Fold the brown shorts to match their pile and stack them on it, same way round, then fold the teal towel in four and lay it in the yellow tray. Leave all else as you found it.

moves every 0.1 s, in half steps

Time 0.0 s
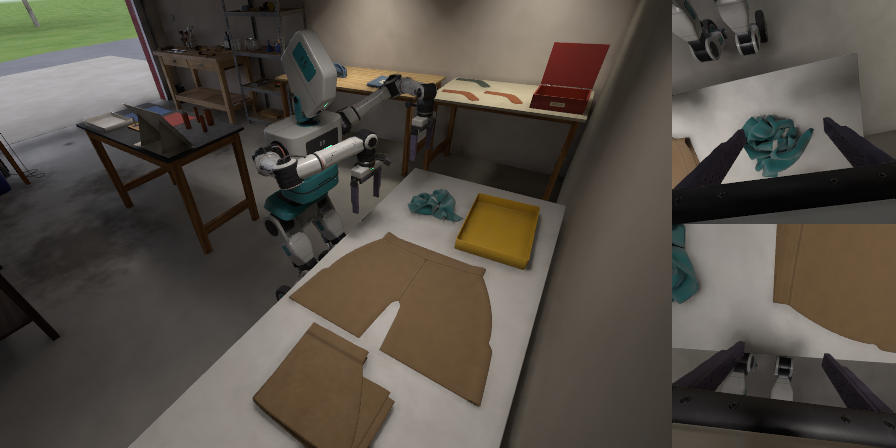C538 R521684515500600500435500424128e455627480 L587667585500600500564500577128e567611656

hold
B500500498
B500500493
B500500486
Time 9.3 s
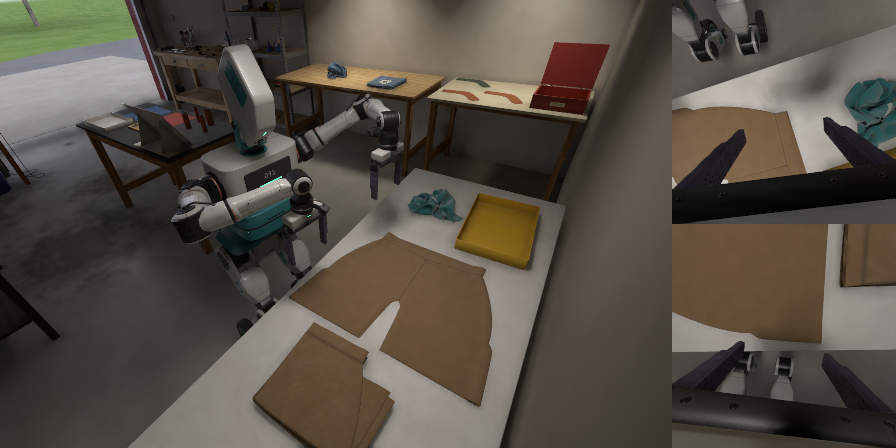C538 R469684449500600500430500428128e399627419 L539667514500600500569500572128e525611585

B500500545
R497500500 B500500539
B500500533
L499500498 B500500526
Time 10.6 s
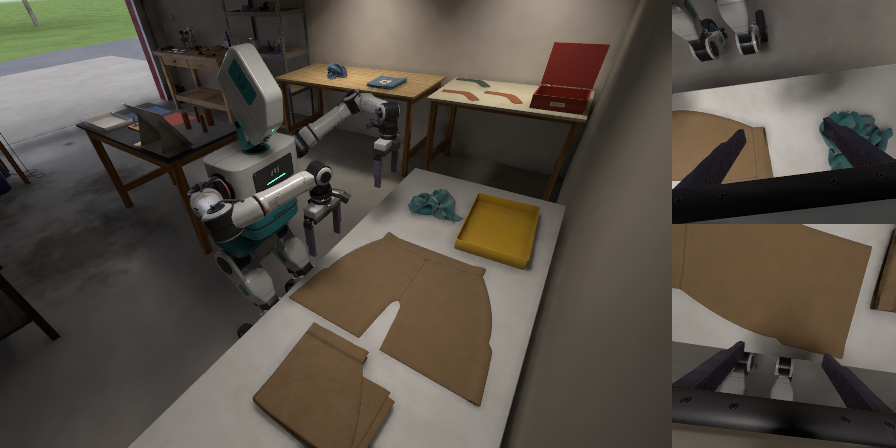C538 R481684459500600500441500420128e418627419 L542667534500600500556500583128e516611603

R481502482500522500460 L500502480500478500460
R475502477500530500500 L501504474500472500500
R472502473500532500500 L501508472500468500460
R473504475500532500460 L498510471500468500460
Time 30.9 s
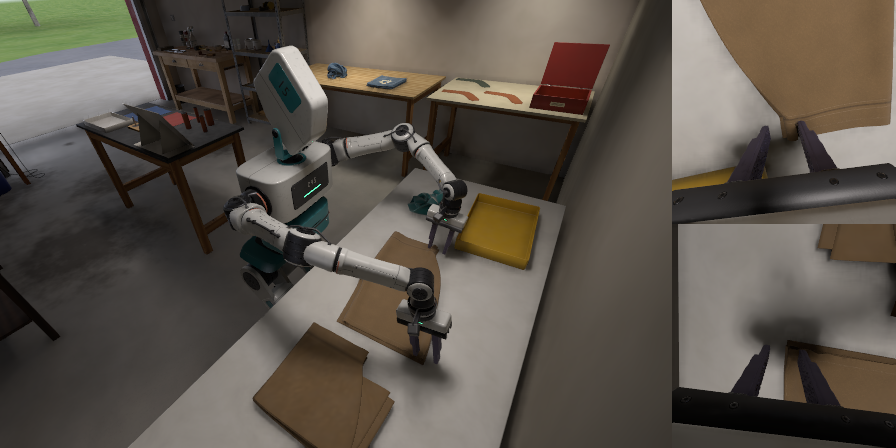C538 R551715371515598489419519555047e470637403 L585714478494600504418493556046e558627541

R523498487492500489500 L516498491494500492500
R524500489493500488500 L516496488494500492500
R523498490494500489500 L516494491496500491500
R518498491494500492500 L516494491496500491500
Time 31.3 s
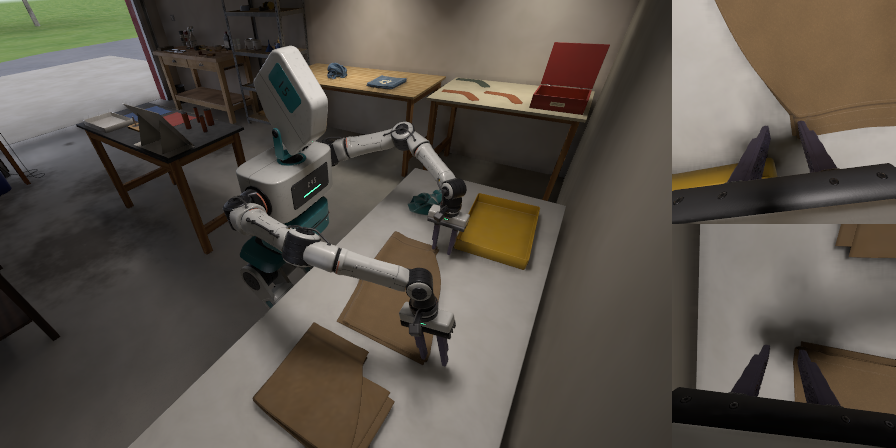C538 R556715368523596484420528554047e470637402 L589713476501600500417500556046e558626541

R514500495495500494500 L512496493495500494500
R509500498 L508498494
R504500499499500498500 L503498498499500498500
hold
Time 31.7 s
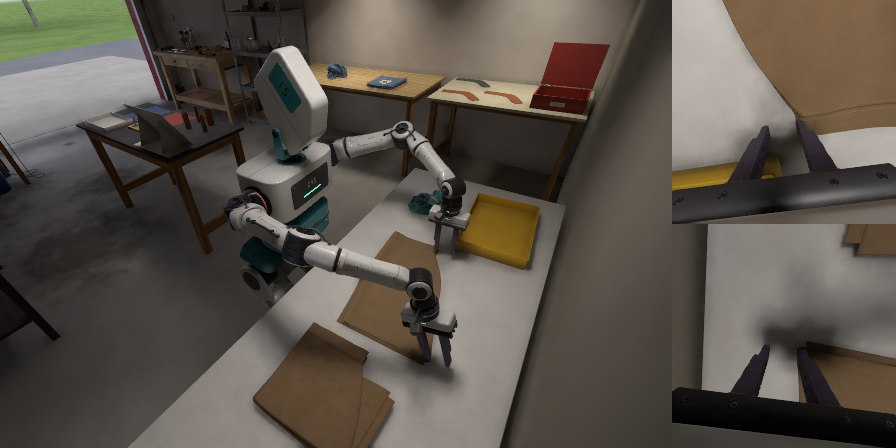C538 R557715368525595482421531553047e470637402 L590712475503600498417503556046e558626542

hold
hold
R498482501500498500508 L498484501500502500508
R495462506498494501500 L498468504499506498500
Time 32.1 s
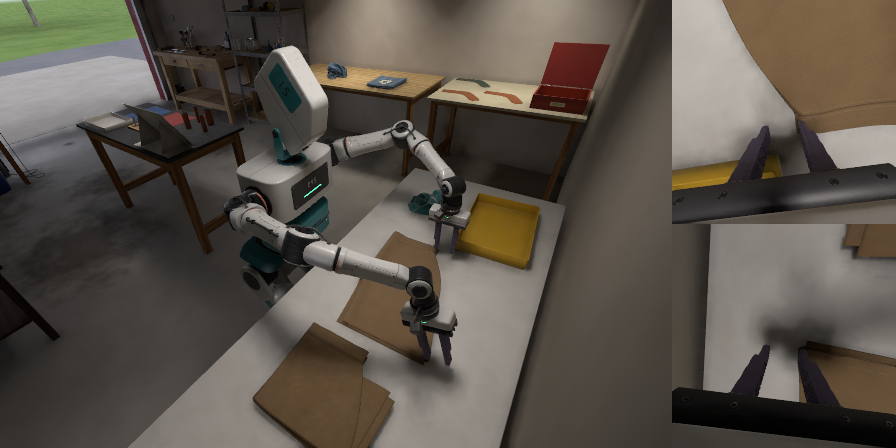C538 R557712368525595482420531552047e469636402 L590710475503600498418504557046e558625542

R491448514496486501500 L498456507499510496500
R488448524494480502500e477452493 L498454507499514496500
R486462528492474503500 L498468507502516496500
R486482531492470503500 L499484508505516496500
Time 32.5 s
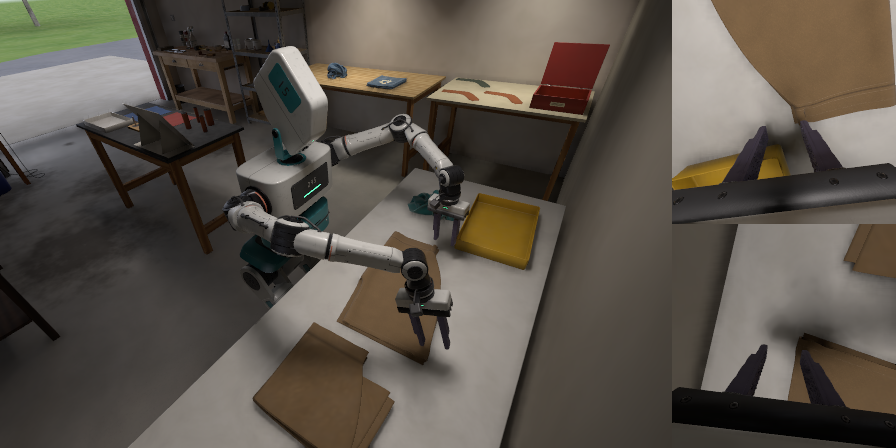C538 R554703373527594481412532536055e464627400 L590702477506600498425506566054e557621546

R487492532491470502500 L500492507505516496500
R489492536491470502500 L502492506504516495500
R489492538490468503500 L502494509504516495500
R489494541490468503500 L502496509502516496500
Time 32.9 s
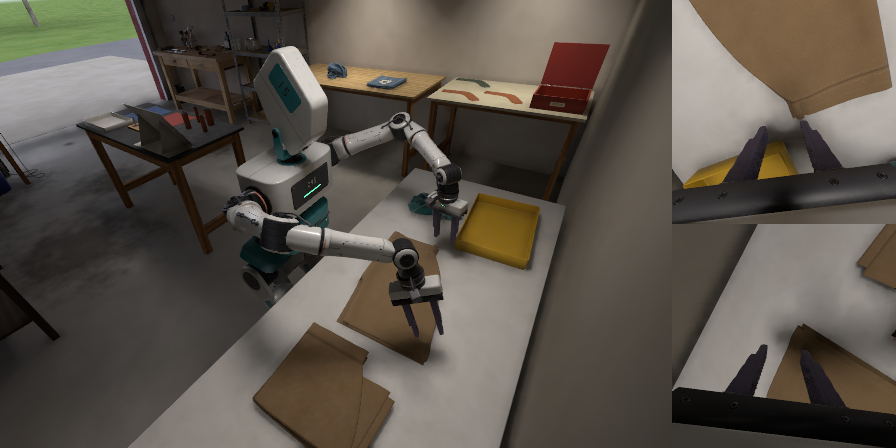C538 R552701381530593480406532512055e459622398 L590701478510600499434507575054e557619547

R487494542491470502500 L502496509502516496500
R489494546491470502500 L500494507504516495500e495486504
R489494548491470502500 L500494507504516495500
R489496551491470502500 L503496508504514495500
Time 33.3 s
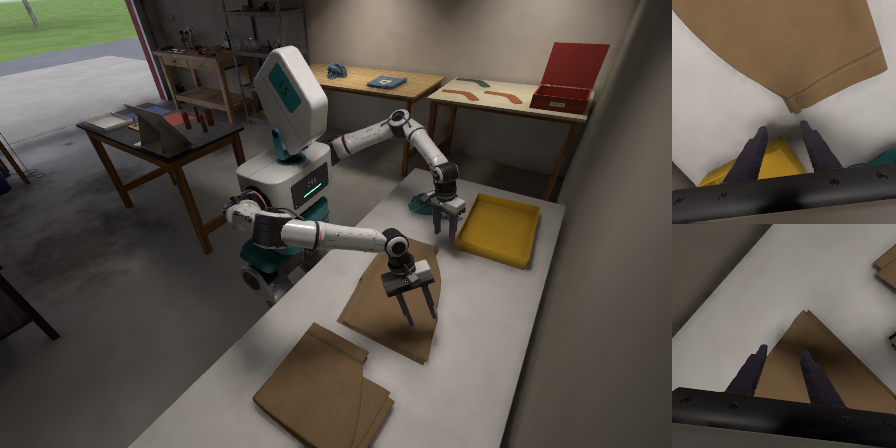C538 R550700392533592481406531488055e456618398 L590699480514599500444508582054e556617549

R488496554491470502500 L502498509504514495500
R489496558490468503500 L503496508504516495500
R490494560490468503500e498478511 L503496508502516496500
R490494563491470502500 L503496508502516496500
